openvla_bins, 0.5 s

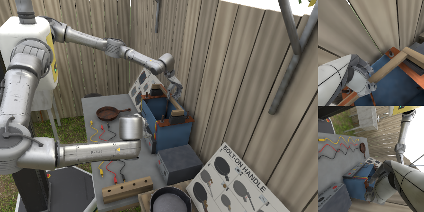R -54 115 911, 52 44 73, -53 -51 68, 15, tips 15 29 134, 16 72 135, 7 47 80, -11 43 71. L 74 -50 1276, -33 84 44, -90 -14 -41, 16, tips 16 -37 134, 27 -70 134, 6 -69 134, -11 -67 132. Base. Camera 918, 9 -85 -52

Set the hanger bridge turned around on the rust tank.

128 128 128 128 128 128 36 128 128 128 128 128 128 128 128 128 128 128 128 128 131 131 128 128 128 4 128 128 128 128 128 128 128 128 128 128 128 128 128 128 128
